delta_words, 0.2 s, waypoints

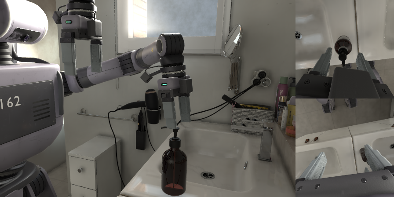R -160 37 572, 0 100 0, 37 0 93, 94. L 88 180 601, 13 99 -9, -64 2 -77, 62. Camera 1258, 0 19 98, 100 -1 0

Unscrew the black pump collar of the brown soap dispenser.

R right 0 L down 1 tipaway 0 close 1
